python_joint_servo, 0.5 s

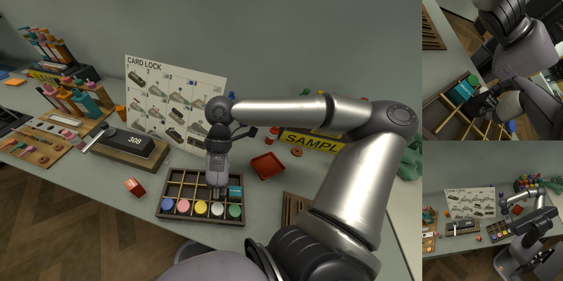R joints 123 51 72 126 -31 -86 -94, 261 -72 109, -1 1 -100, -95 31 1, 25, tips 13 21 104, 20 58 105, 5 58 105, -8 36 47. Torso joints 627. Base. Head -13 52. Camera 124 -18 493, 61 -13 -78, -22 -98 0
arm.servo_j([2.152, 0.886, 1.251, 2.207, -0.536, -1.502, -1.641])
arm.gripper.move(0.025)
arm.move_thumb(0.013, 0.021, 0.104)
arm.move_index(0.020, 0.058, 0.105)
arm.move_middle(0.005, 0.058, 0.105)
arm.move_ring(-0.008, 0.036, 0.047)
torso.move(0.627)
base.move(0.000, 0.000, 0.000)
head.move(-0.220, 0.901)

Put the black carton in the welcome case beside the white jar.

arm.servo_j([2.086, 0.892, 1.190, 2.231, -0.614, -1.435, -1.685])
arm.gripper.move(0.010)
arm.move_thumb(0.014, 0.029, 0.103)
arm.move_index(0.019, 0.055, 0.104)
arm.move_middle(0.006, 0.054, 0.103)
